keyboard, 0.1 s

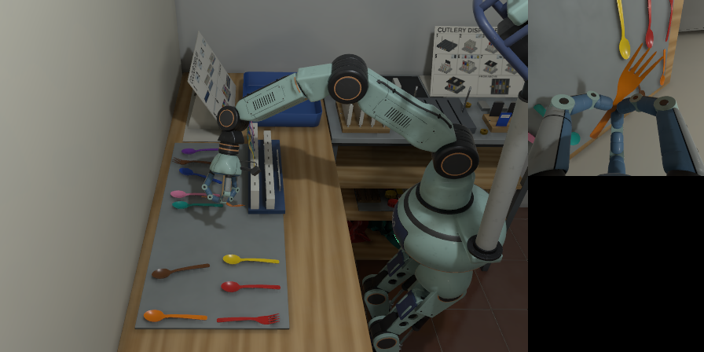R -110 995 1040, -14 83 -54, -66 -49 -58, 6, tips 0 -14 132, 7 6 130, -8 7 131. Base. Camera 1973, 1 65 76, 100 -2 0

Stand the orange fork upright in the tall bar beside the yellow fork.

> d7 r10 w4 k5 e7 l1 x6
